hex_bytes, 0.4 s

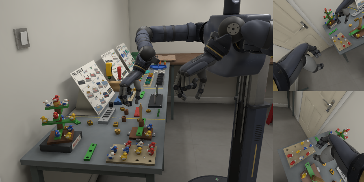R -31 354 933, 7 99 -14, -90 0 -45, 27, tips 15 26 125, 23 68 125, 6 68 125, -10 40 66, -21 39 59. L 162 243 689, 1 100 0, 100 -1 -8, 28, tips 14 -25 125, 23 -68 125, 6 -68 125, -10 -40 66, -21 -39 60. Base. Camera 1374, -1 31 95, 100 3 0

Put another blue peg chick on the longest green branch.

802805803800800800B828008008008008008008008008008008008008008008007FE7F77FC800800800B56800800800800800800800800800800800800800800800A6D8168F5
